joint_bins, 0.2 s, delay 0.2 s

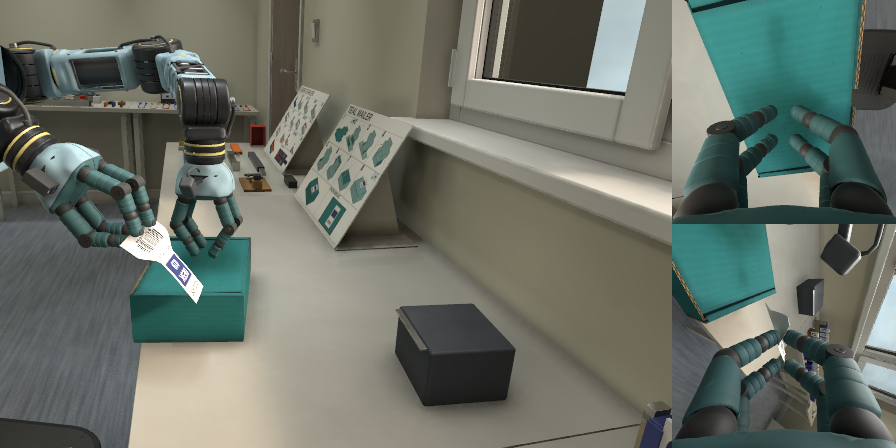R joints 83 63 -86 144 32 -83 84, 477 -171 178, 82 1 -58, 58 0 82, 1, tips 19 -10 130, 19 7 129, -19 7 129, -19 -11 130. L joints 99 9 -102 73 101 -82 63, 511 -5 99, 1 0 -100, -100 -1 -1, 13, tips 19 14 131, 19 -15 131, -19 -15 131, -19 15 131. Torso joints 550. Base. Camera 760 -758 397, -6 95 -31, 99 8 6

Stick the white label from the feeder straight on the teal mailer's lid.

128 128 128 128 128 128 128 0 128 129 127 128 125 127 128 125 127 128 129 128 126 128 128 126 127 129 125 29 128 128 128 128 128 128 128 128 128 128 128 128 128 128 128 128
